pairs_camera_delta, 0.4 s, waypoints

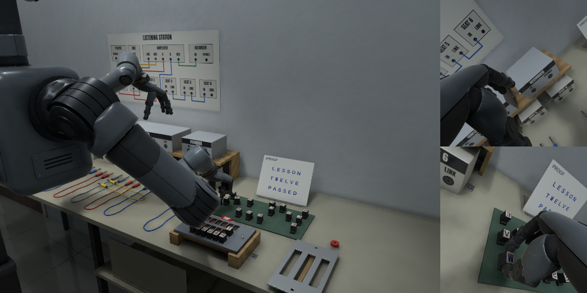R -2 193 1174, 1 95 31, 77 -21 61, 6, tips 17 31 124, 25 62 125, 6 44 69, -13 40 62. L -244 -129 1240, 1 95 31, -61 25 -75, 96, tips 17 13 122, 29 -106 123, 6 -107 125, -18 -107 121. Base. Camera 607, -1 -95 -31

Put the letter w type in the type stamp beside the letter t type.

R: position x=-4 y=-22 z=-67 rotation rx=-4.1 ry=+4.0 rz=+4.0 grip=-6 thumb thumb_x=+1 thumb_y=+5 thumb_z=-1 index index_x=+0 index_y=-6 index_z=-1 middle middle_x=+0 middle_y=+1 middle_z=-2 ring ring_x=+0 ring_y=+0 ring_z=-1 | L: position x=+0 y=+0 z=+0 | base forward=+0 left=+0 turn_left=+0.0
